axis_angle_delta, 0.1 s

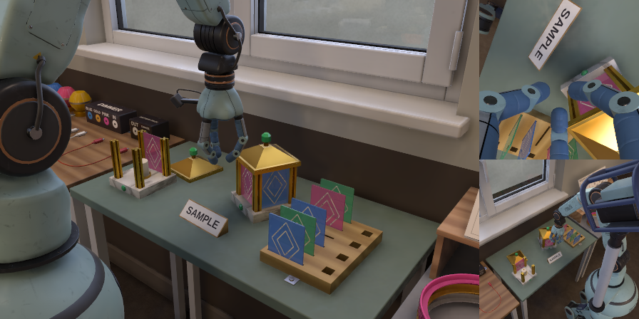R 399 31 167, 0 2 -100, 100 1 0, 22, tips 0 -19 147, 17 9 147, -17 10 147. Base. Camera -244 -575 547, 69 60 -41, 65 -76 -1

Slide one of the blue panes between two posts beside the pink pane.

position: -0.9 -5.2 -0.3; rotation: -0.81 0.06 -0.58 0.9; gripper: 2.3; index: 0.0 0.0 0.0; middle: 0.0 0.1 0.0
base: 0.0 0.0 0.0
